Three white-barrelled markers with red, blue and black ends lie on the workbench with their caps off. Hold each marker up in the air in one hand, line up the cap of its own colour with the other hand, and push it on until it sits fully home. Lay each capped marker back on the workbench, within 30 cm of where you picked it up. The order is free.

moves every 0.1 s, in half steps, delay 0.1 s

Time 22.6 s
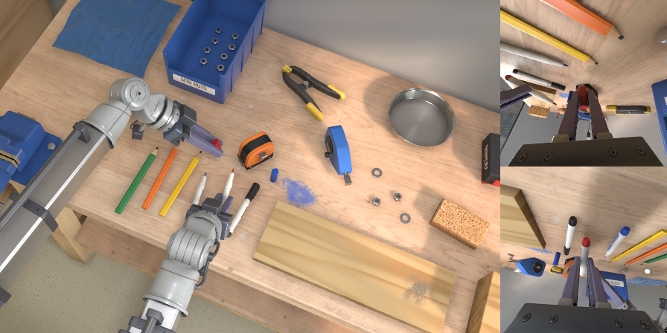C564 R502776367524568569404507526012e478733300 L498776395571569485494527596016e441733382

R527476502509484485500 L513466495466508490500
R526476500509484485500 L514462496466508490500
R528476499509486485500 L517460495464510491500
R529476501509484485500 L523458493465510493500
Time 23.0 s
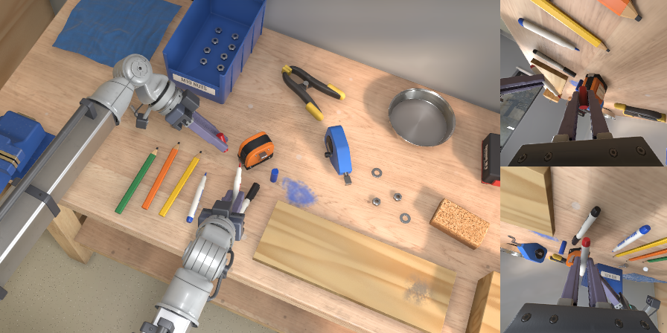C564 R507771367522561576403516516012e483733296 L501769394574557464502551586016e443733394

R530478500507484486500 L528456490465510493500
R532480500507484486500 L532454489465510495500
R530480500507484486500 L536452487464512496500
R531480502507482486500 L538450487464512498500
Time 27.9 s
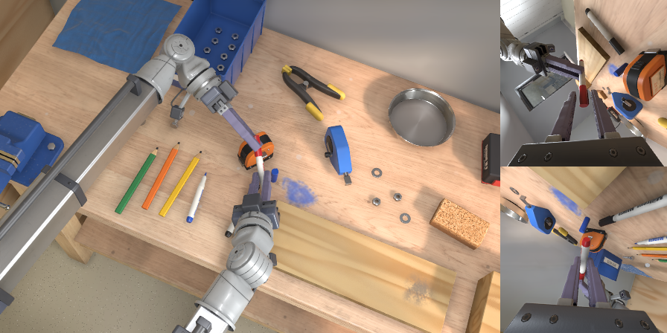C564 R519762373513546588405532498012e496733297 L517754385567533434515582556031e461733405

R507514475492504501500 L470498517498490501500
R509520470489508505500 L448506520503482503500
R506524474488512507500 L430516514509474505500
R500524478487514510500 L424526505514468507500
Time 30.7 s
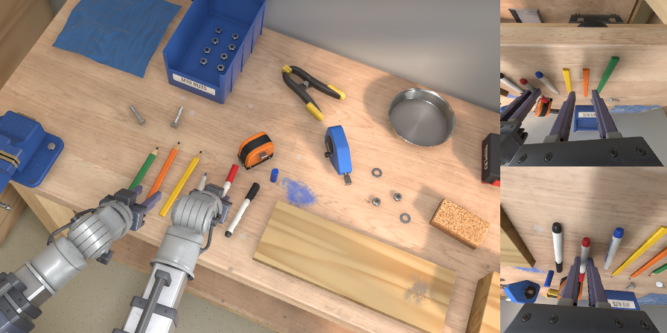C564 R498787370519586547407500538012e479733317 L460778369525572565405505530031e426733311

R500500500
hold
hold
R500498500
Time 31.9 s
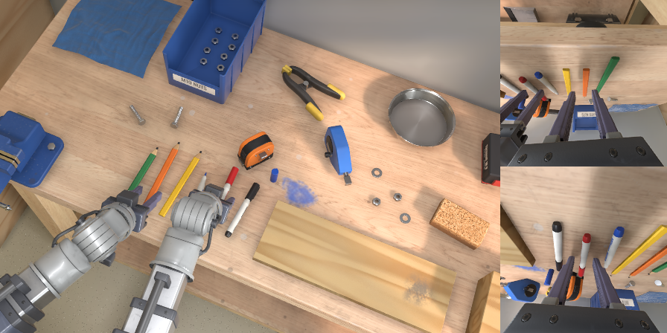C564 R499784371519581555406499535036e478733312 L462778369524572565405504530031e429733311

R517462515526476494500 L524500501
R530466516522470495500 L528500499499498503500
R540476514516468496500 L530500498
R552486511508464499500 L530500500
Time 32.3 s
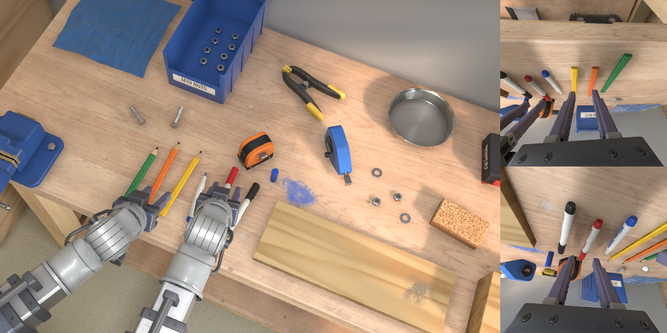C564 R503777374511571570401499517036e488733307 L467778369523572565405503529031e435733312

R560494508504462500500 L529500501499498503500
R560496503502462499500 L530500498
R556496500502462499500 L530500498
R550494501502462499500 L528500499499500503500
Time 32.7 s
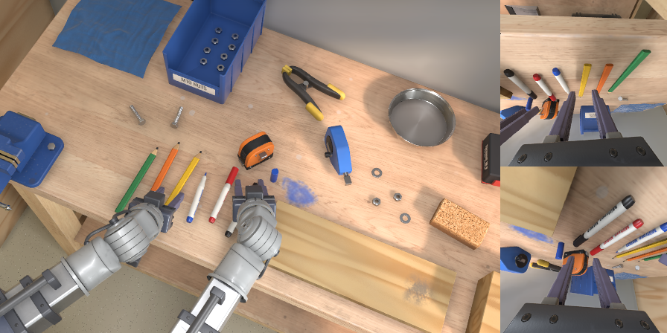C564 R516776375492569572401499490036e509733310 L474779369521573565404502528031e442733313

R546494502502462499500 L530500500
R540496507502464499500 L530500500498498501500
R533496512502464499500 L528502499498498501500
R524498516499466498500 L523502499499500503500
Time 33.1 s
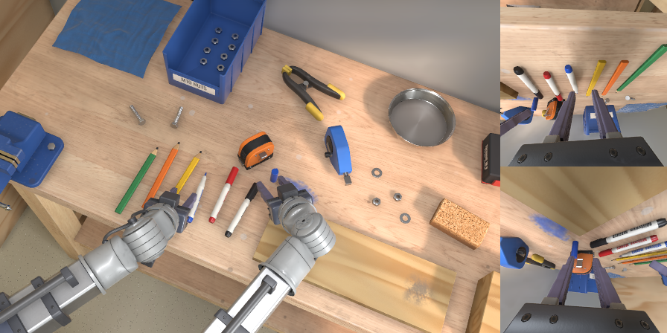C564 R525775376472567568407500463036e528733315 L480779369520573565404501528031e449733314

R518500518499470498500 L522502500499500503500
R511500517499478498500 L515500500
R505500511498486501500 L509500501
R500498504
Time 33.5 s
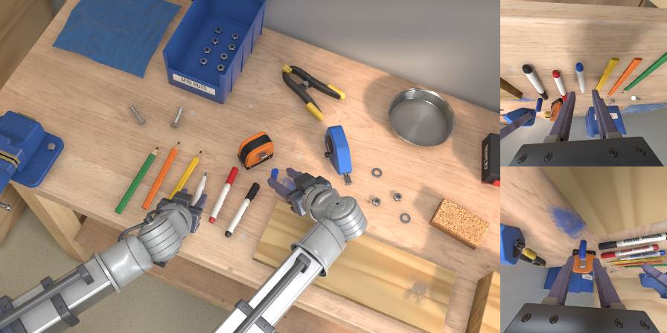C564 R529776379460568562416500445036e538733323 L485780369518574564404500527031e453733314

L500498500500500500500
hold
hold
hold
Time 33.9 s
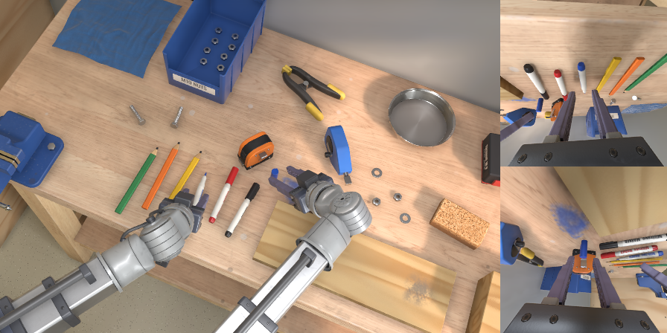C564 R529776380459568561417499444036e538733323 L485780369518574564404500527031e453733315

hold
R495504504497500497500 L498502501496500502500
R493512509493500494500 L499508503494500502500
R489524515487500490500 L500516504486500504500
R486532519481500486500 L500526504480500504500
R487536516476500484500 L497530503476500506500
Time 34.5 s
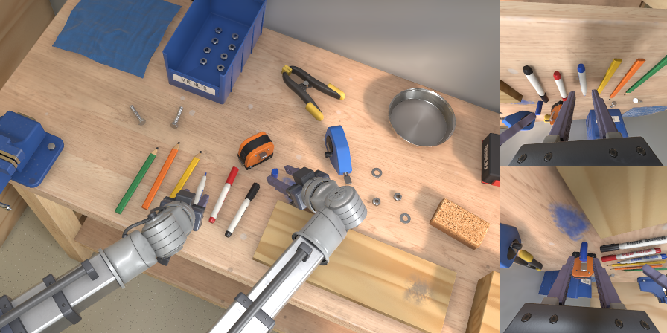C564 R528780382463574556417500444036e534733329 L485783370517579559404500527031e455733319

R490534513477500486500 L499528503477500507500
R494524507482500488500 L500520500481500506500
R497514503490500491500 L500512500488500503500
L497504499
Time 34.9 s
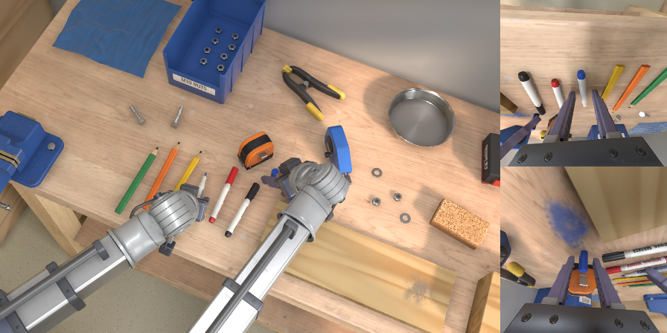C564 R526786384470585544417500444036e530733337 L485788370513588546404500527031e457733326

L497500499498500501500
hold
R499498498500500500464 L500498500500500500469
hold
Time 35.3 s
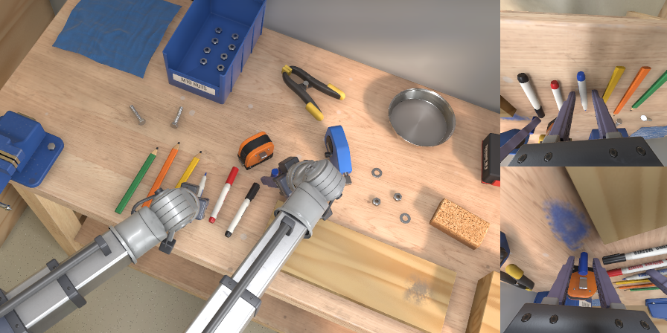C564 R526786384471585543417500444036e529733337 L485788370513588545404500527031e457733326

hold
R498498501
hold
hold
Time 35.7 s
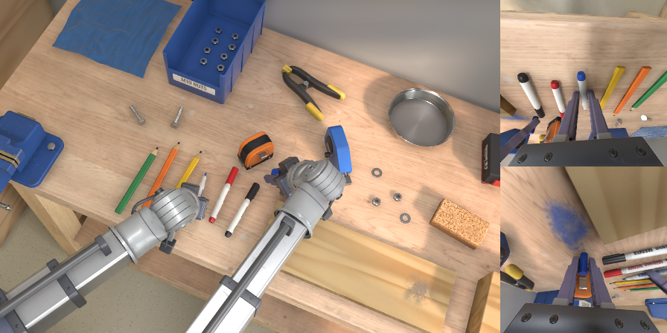C564 R526786384471585543417500444015e529733337 L485788370513588545404500527012e457733326

hold
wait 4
R500494500503500501500 L497494499504500498500
R499490498506500504500 L498488501509502496500
R497482499508500510500 L496478502517502495500
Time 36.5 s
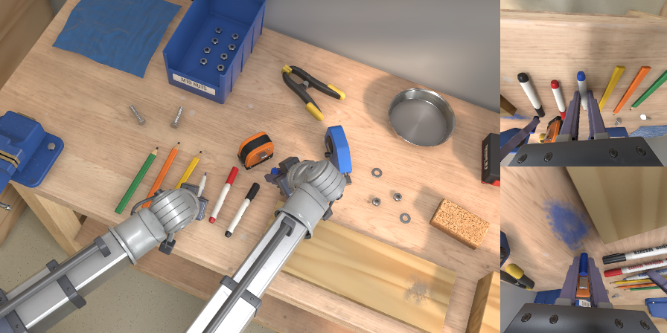C564 R526786384470584545417500444015e530733336 L485787370514587548404500528012e456733325

R493474499513500516500 L494470502524504494500
R488466498512498523500 L490462508527510493500
R483460496510498530500 L485458515529516492500
R477460497504496535500 L478462520526520496500
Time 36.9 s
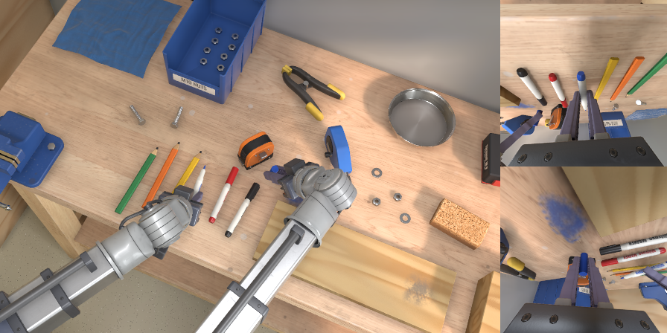C564 R524780384457574551418491443015e535733333 L483780372522576562406499534012e450733318

R472462494497496536500 L475470523520522500500
R467462494494496537500 L474474526518524501500
R463460494489496537500 L473476529516526502500
R462460496489494535500 L472476527516526502500
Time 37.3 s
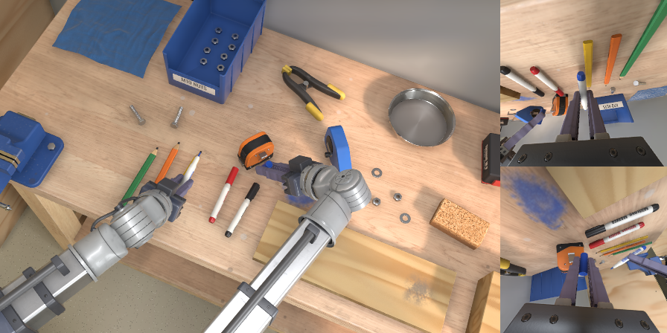C564 R518772383437562547425468442015e541733334 L478775377533567566414493550012e439733319

R458458502489494535500 L470476528518526501500
R450456510486494534500 L471476529519526503500
R442456522483494533500 L469476530517528504500
R435458536481494532500 L468476533517530504500
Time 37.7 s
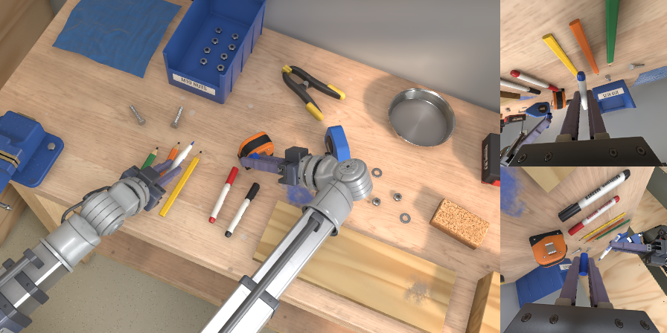C564 R507764385421549538438445444015e541733342 L472771384545560567425484565012e428733323

R430460546478494531500 L468476533517530504500
R425460555477494529500 L468478533519532503500
R424460557478494526500 L470478532517532504500
R428462551480494524500 L474480532517528504500
